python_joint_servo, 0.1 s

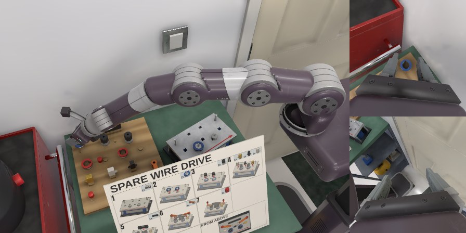R joints 52 9 32 132 59 46 18, 271 -234 188, 32 59 -74, 82 -56 -9, 94. L joints 68 83 -2 47 51 18 115, 373 814 69, 46 49 -74, 73 -68 0, 50. Torso joints 820. Base. Camera -293 706 884, 59 -23 -77, -36 -93 0
right.servo_j([0.907, 0.156, 0.551, 2.299, 1.038, 0.797, 0.308])
right.gripper.move(0.094)
left.servo_j([1.184, 1.450, -0.036, 0.815, 0.891, 0.317, 2.003])
left.gripper.move(0.050)
torso.move(0.820)
base.move(0.000, 0.000, 0.000)

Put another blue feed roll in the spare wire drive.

left.servo_j([1.184, 1.512, -0.038, 0.760, 0.905, 0.313, 1.989])
